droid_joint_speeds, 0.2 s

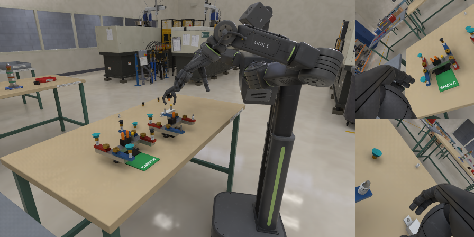R joints 108 33 -125 110 53 -57 94, 543 -110 111, 1 0 -100, 100 0 1, 42, tips 13 12 104, 20 66 105, 5 67 105, -8 34 56, -18 33 50. L joints 68 122 -44 119 111 -70 5, 317 472 350, 0 0 -100, -100 0 0, 81, tips 13 10 103, 18 -89 104, 3 -89 105, -11 -90 102, -24 -88 86. Torso joints 745. Base. Camera 220 1203 521, 19 -91 -36, -98 -20 0

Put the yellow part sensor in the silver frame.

[-0.15, 0.58, 0.04, -0.10, -0.10, 0.24, -0.55, 0.47, 0.000, 0.000, 0.000, 0.000, 0.000, 0.000, 0.000, 0.000, 0.000, 0.000, 0.000, 0.000, 0.000, 0.000, 0.000, 0.00, 0.00, 0.00, 0.00, 0.00, 0.00, -0.01, 0.00, 0.000, 0.000, 0.000, 0.000, 0.000, 0.000, 0.000, 0.000, 0.000, 0.000, 0.000, 0.000, 0.000, 0.000, 0.000, 0.000, 0.000, 0.000, 0.00]
